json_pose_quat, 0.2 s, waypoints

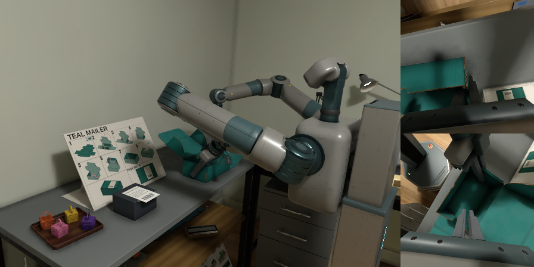R 615 -89 897, -4 16 -99, 88 48 5, 10. L 590 65 808, 58 3 -81, -7 100 -1, 9. Camera -251 1096 1369, 60 -75 -27, -77 -63 5
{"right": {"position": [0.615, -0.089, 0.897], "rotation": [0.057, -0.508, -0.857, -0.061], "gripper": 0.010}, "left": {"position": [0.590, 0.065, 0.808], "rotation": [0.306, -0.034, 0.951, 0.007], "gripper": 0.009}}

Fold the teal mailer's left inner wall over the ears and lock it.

{"right": {"position": [0.615, -0.119, 0.896], "rotation": [0.076, -0.436, -0.893, -0.078], "gripper": 0.008}, "left": {"position": [0.591, 0.102, 0.802], "rotation": [0.308, -0.015, 0.951, 0.003], "gripper": 0.006}}
